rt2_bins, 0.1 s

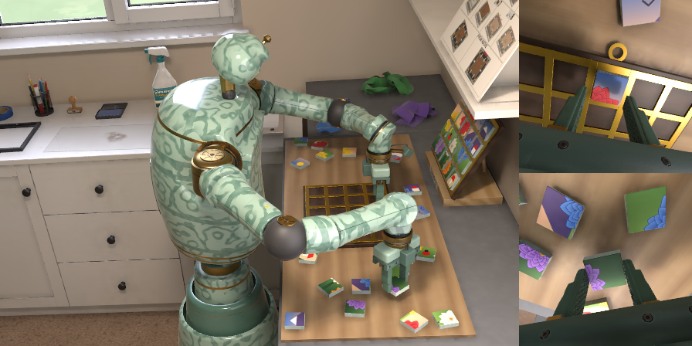R 514 -325 55, -1 -1 -100, 72 69 -1, 46. L 481 41 67, -1 -2 -100, 10 -99 2, 49. Base. Camera 433 -1594 1099, -15 85 -50, 99 13 -8

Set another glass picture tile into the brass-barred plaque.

0 121 143 132 128 128 135 155 123 139 129 128 128 135 107 128 128 128
